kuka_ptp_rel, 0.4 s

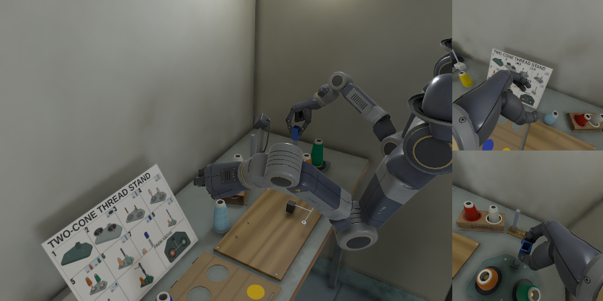R joints 19 24 5 88 27 -81 -14, 545 -279 168, 3 33 -94, 100 -2 2, 17, tips 17 30 124, 25 62 125, 8 62 124, -10 43 56, -22 41 51. L joints -1 26 39 117 22 -95 22, 500 300 322, 43 -56 -71, -80 -60 0, 57, tips 15 -10 124, 24 -83 126, 6 -83 125, -10 -40 66, -22 -39 59. Torso joints 681. Base. Camera 78 919 865, 47 -71 -53, -84 -54 -2

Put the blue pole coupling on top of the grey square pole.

R: PTP_REL {A1 0.02, A2 -0.63, A3 0.11, A4 -2.42, A5 0.45, A6 2.35, A7 -1.47}
R: GRIP(1.8)
L: PTP_REL {A1 -0.18, A2 0.24, A3 -0.26, A4 -0.45, A5 -0.47, A6 0.28, A7 0.12}
L: GRIP(57.6)
